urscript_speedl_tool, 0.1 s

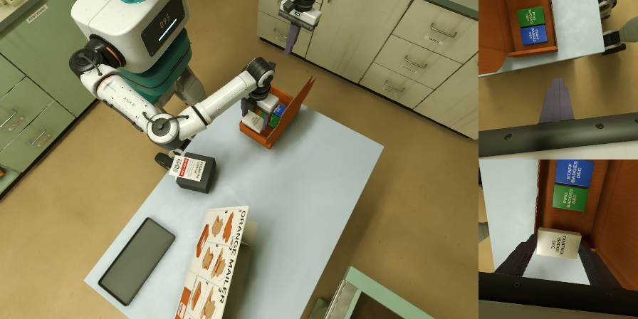R 47 843 475, -1 100 0, 80 1 -60, 79. L 172 772 726, -12 98 -16, -81 0 58, 0. Base. Camera 955, -1 93 35, 100 1 0

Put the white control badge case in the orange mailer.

speedl(in_tool([0.046, 0.019, 0.014, 0.00, 0.00, 0.00]), a=5) # right
rq_move(113) # right
speedl(in_tool([0.000, 0.000, 0.000, 0.00, 0.00, 0.00]), a=5) # left
rq_move(255) # left
set_base([0.000, 0.000, 0.00])
